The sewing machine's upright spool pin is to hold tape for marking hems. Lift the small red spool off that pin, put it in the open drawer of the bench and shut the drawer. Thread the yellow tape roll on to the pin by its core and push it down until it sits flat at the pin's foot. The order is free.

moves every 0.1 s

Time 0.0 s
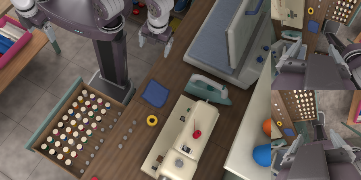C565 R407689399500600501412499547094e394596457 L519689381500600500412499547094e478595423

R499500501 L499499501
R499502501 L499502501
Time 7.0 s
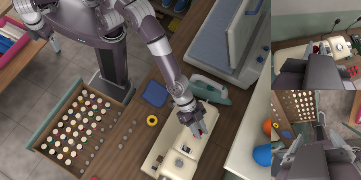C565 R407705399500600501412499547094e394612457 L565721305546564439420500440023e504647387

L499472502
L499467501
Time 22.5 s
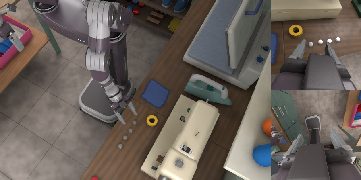C565 R369705401500600501412500547094e386612458 L497794346547565440422500438081e465688371

R500499502 L552497503499505499500
L551497504500505499509
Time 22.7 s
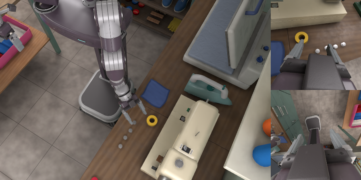C565 R369705401500600501412500547094e386612458 L508794346545565438419500441090e480688372

L545498504500505499500
L538498503500505499504
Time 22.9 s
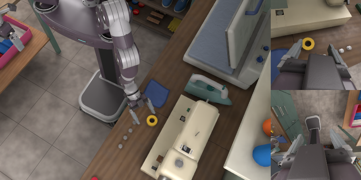C565 R369705401500600501412500547094e386612458 L518794347543565437417500444094e493688375

L527498502500504500500
L516498501500503500500
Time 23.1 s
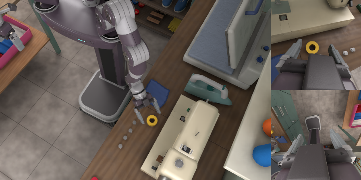C565 R369705401500600501412500547094e386612458 L523794347540565435415500447094e501688378

L508499501
hold
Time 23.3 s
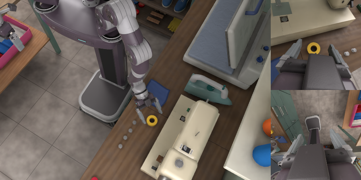C565 R369705401500600501412500547094e386612458 L524794347540565435415500448094e504687379

L500499501
R499500502
hold
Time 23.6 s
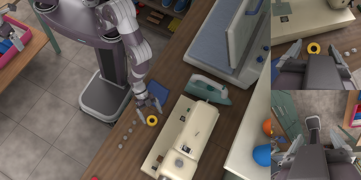C565 R369705401500600501412500547094e386612458 L524794347540565435415500447094e504688379

hold
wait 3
L498498502
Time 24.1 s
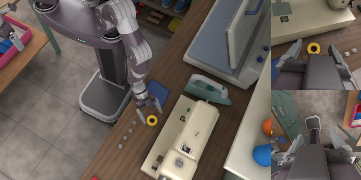C565 R369705401500600501412500547094e386612458 L524794347540565435415500447094e504688379

hold
hold
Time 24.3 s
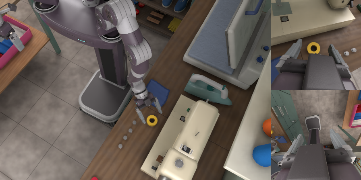C565 R369705401500600501412500547094e386612458 L524794347540565435415500447094e504687379

hold
L501506499499500500493
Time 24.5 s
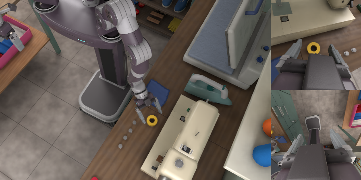C565 R369705401500600501412500547094e386612458 L524794347540565435415500447094e504687379

L502512497499500500483
L503517496
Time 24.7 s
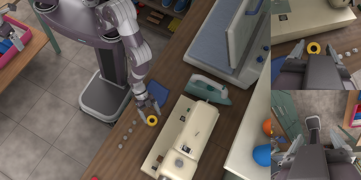C565 R369705401500600501412500547094e386612458 L524796346540564435415500447077e504691379

L504519495500500500497
L502517497
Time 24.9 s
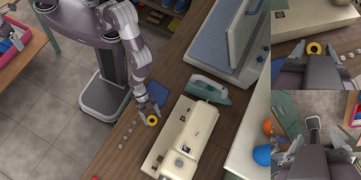C565 R369705401500600501412500547094e386612458 L525801345540564435415500447074e504695378

L501514499
L500512501
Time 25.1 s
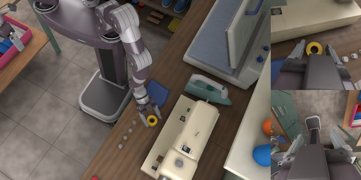C565 R369705401500600501412500547094e386612458 L526805344540564435415500447074e504698378

L499509502
L499505501
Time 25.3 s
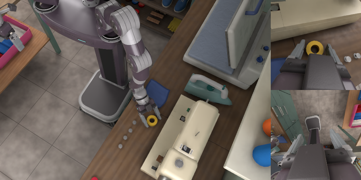C565 R369705401500600501412500547094e386612458 L526807344540564435415500447074e504701378

L499501501500500500497
L499499501500500500497
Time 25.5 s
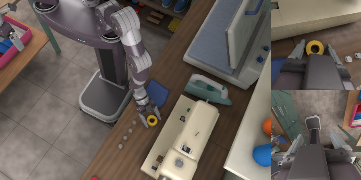C565 R369705401500600501412500547094e386612458 L526808344540564435415500447071e504701378

L499498501500500500481
hold
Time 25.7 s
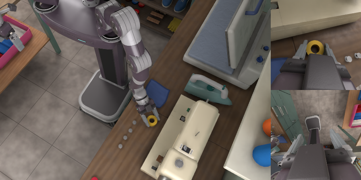C565 R369705401500600501412500547094e386612458 L526807344540564435415500447055e504701378

hold
L500499501
